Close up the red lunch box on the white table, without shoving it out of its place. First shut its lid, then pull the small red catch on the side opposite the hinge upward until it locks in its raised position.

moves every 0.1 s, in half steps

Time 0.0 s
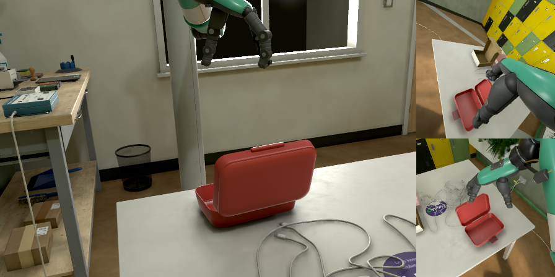C518 R514524460500600500586500450119t521486652i530630654m506630655

hold
R502500489497508499500t500506501i500494501m500494500
R509502471494520496500t500511501i500489501m500488500
R511506460491526493500t500511501i500488501m500488500
R512510457489530493500t500512500i500489500m500488500
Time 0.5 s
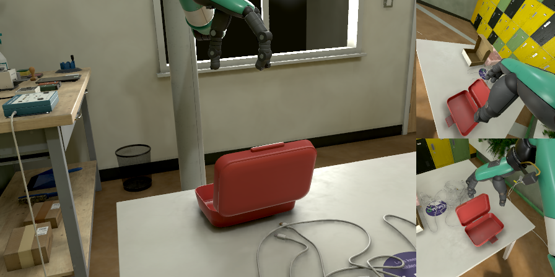C518 R515525453503600495577494437100t521497653i530618655m506619654

R512514457489532493500t500512500i500489500m500488500
R513518459488532492500t500512500i500490500m500488500
R511524462486532492500t500513500i500489500m500488500
R510530464487532494500t500512500i500489500m500488500
R509532467487530494500t500503500i500499500m500499500
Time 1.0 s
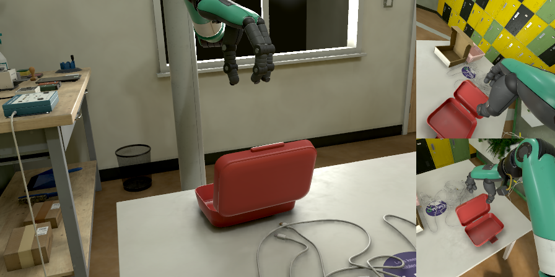C518 R519531442507599484554483418064t521516653i530601655m506600655

R508536469489530493500t501514499i500492499m500495499
R509540473489532493500t500501500i500497500m500497500
R508544476487532494500t500506500i500494500m500496500
R508544480487530494500t501517497i500486498m500491499
R506538483489528493500t500498500i500501500m500499500
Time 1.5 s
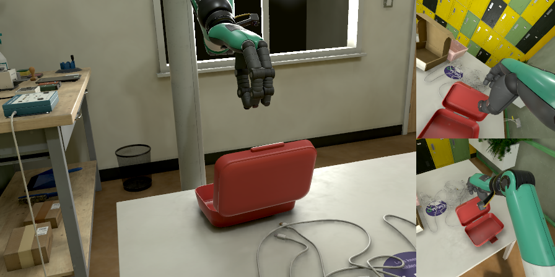C518 R521542434508596473528472408043t522529652i530590654m506594654

R505528490492520496500i500503500m500501500
R503514497496508500500i500508501
hold
hold
R500500496
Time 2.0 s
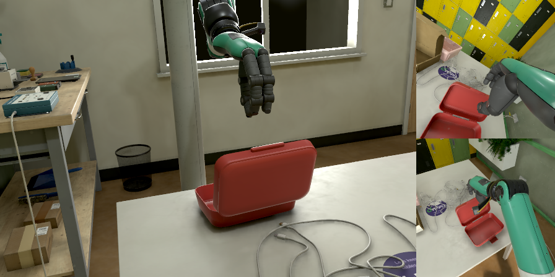C518 R521544433507595470521469407058t522519653i530597655m506597654

R507508474510500503500
R518518451518500504500
R523530440514500503500
R520544446
R515560460
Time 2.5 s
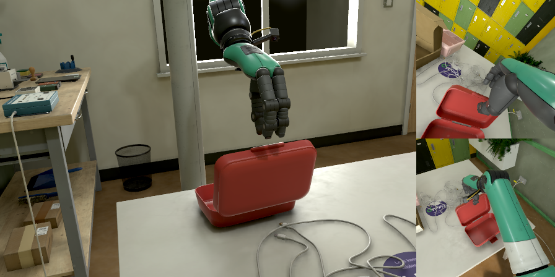C518 R526553420505598480522479405058t522519653i530597655m506597654

R506566481
R498560505
R491544522
R487530535500500500500
R484516542
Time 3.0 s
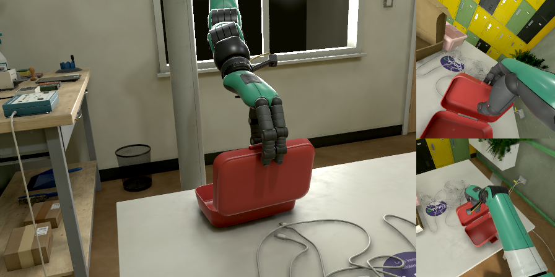C518 R524566425505598480522479405058t522519653i530597655m506598654

R482504549500498500500
R480494554500496500500
R478492557500494500500
R477496558500494500500
R474510557495494498500
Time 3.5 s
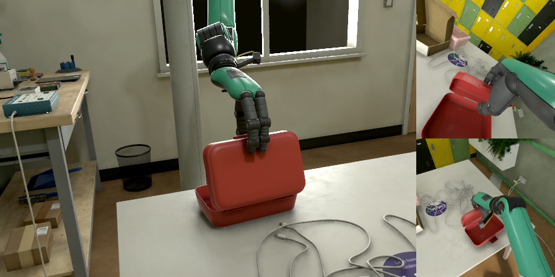C518 R519565439505597478526478406058t522519653i530597655m506597654

R473522553485492495500
R474534550478492491500
R479540548473494491500
R486542542471494490500
R487540535470494488500
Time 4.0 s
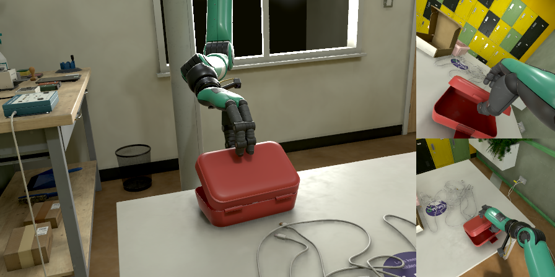C518 R513574452515589456529453417058t522519653i530597655m506597654

R490540529468496488500
R489540528468498488500
R488538526475500490500
R488532526480500492500
R488522526485500495500
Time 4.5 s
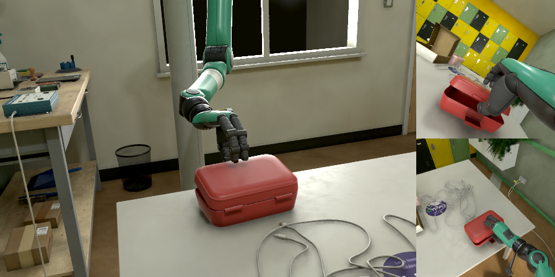C518 R511583459523574437526432431058t522518653i530597655m506597654

R489514523490500497500
R492508524495500498500
R490506525497500497500
R493502515
R500500504500500500500
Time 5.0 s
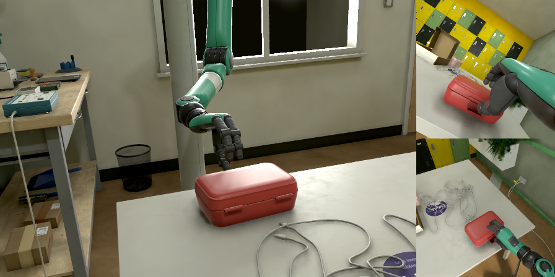C518 R508584464525570433524429434058t522518653i530597655m506597654

hold
hold
R498504507t500498500i500503500m500502500
R497510514t500492500i500508500m500508500
R497514514t500487500i500513500m500513500
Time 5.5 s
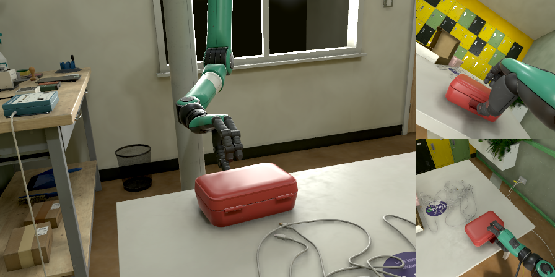C518 R508586466524571434524429434067t522514653i530602655m506602654

R495516510t500488500i500512500m500512500
R498520505i500507500
R500520500
R502518495
R503514490
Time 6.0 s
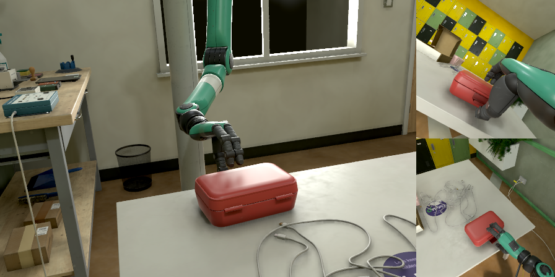C518 R508591466525570433524429434086t522505653i530611655m506611654

R505508485
R505504485
R504496488
R504488492
R502482495
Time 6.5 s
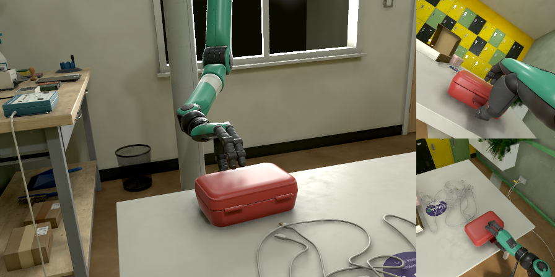C518 R509590463524571434524429434087t521504653i530611655m506611654

R502480495
R504478492
R503478490
R504480488
R505484485
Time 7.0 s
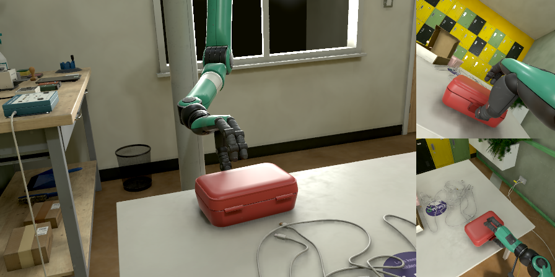C518 R510584461524571434524429434087t522504653i530611655m506611654

R505490485
R504494488
hold
R501498497
hold
hold
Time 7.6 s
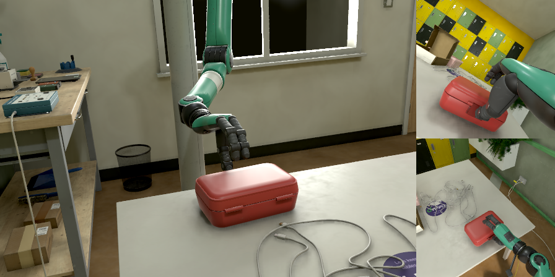C518 R511583459524571434524429434087t522504653i530611655m506611654

R495482517t500499500i500503500m500503500
R490462531501500502500t500492500i500508500m500508500
R489444534505500502500t500487500i500513500m500513500
R491428527510500503500t500485499i500515499m500516500
R494414517512500504500t500490498
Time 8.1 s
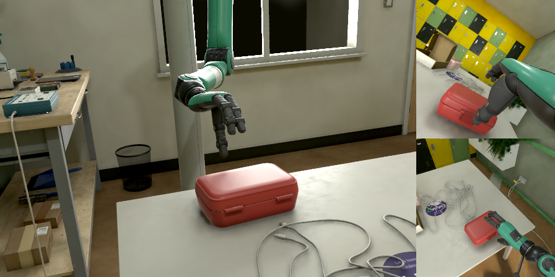C518 R509569466523574437526433430117t521489653i530627654m506627654

R497410510515500505500t500495499i500505499
R499424503515500505500
R498446501512500504500
R500474500507500502500
R500492500
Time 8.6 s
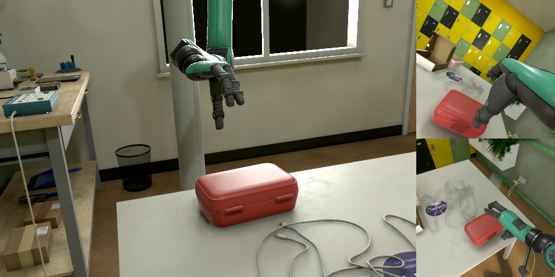C518 R508555467520581445528442424119t521486652i530629654m506630654

hold
hold
hold
hold
hold
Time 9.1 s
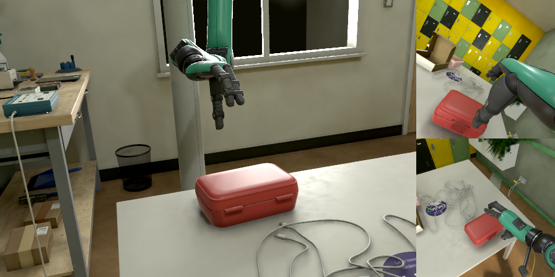C518 R508555467520581445528441424119t521486652i530629654m506630654

hold
hold
hold
hold
hold
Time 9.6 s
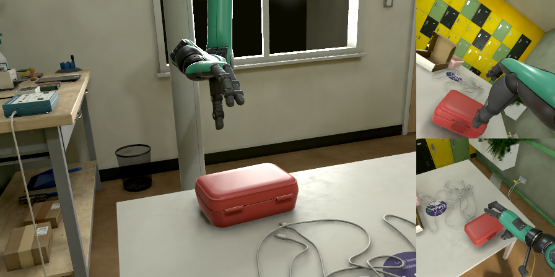C518 R508555467520581445528441424119t521486652i530629654m506630654

done
